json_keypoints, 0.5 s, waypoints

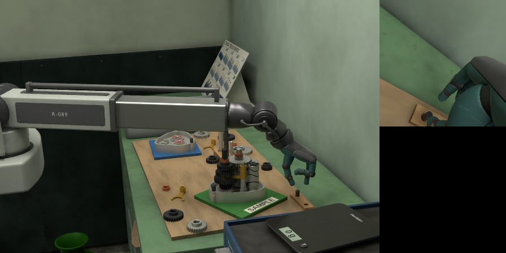R 869 -255 67, -4 0 -100, 99 -10 -4, 10, tips 15 27 122, 15 68 123, 7 36 86, -9 31 78, -18 33 70. Base. Camera 305 -1556 695, 18 93 -31, 98 -20 -4
{"arm": {"points": [873.8, -255.5, 187.3, 854.4, -253.7, 67.9, 884.5, -256.9, 66.8], "thumb": [14.9, 26.7, 122.1], "index": [15.5, 68.2, 122.5], "middle": [6.6, 35.8, 86.3], "ring": [-8.7, 31.2, 78.2], "little": [-18.4, 32.5, 70.2]}, "base": [0.0, 0.0, 0.000]}

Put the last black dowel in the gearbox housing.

{"arm": {"points": [870.5, -257.0, 167.6, 851.2, -257.3, 48.2, 881.3, -257.5, 47.1], "thumb": [15.1, 27.0, 122.1], "index": [15.4, 68.4, 122.5], "middle": [6.6, 35.8, 86.4], "ring": [-8.8, 30.9, 77.6], "little": [-18.0, 32.6, 69.6]}, "base": [0.1, -0.1, 0.000]}
